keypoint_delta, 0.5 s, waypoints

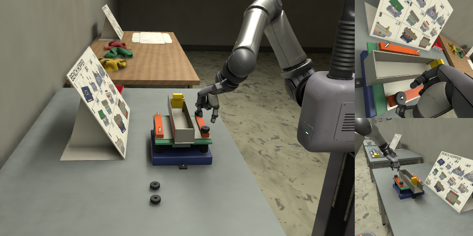R 98 371 922, 0 100 0, -65 1 76, 22, tips 12 15 104, 13 63 105, 5 36 62, -9 34 55. Base. Camera 522, 1 38 92, 100 -4 0

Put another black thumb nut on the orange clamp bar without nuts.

R495498436518500523482501481t500500500i500500500m500501499r500500500 B500500500
